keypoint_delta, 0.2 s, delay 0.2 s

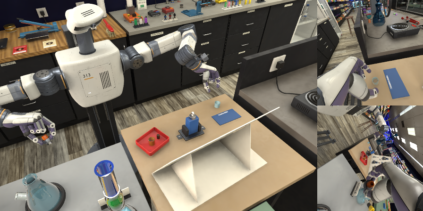R -428 568 516, 41 87 -29, 82 -21 53, 23, tips 15 28 124, 23 66 125, 6 67 125, -10 43 56, -22 42 51. L 243 617 866, 26 89 -38, -81 -1 -58, 30, tips 15 -15 124, 15 -78 125, 6 -44 74, -10 -40 66, -21 -40 59. Base. Camera 743, -3 64 77, 100 4 0

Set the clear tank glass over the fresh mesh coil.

R500500500512497507487504491t500509498i499495499m500494498r500500500l500500500 L517560519508502502509500515t500500500i500500500m500500500r500500500l500500500
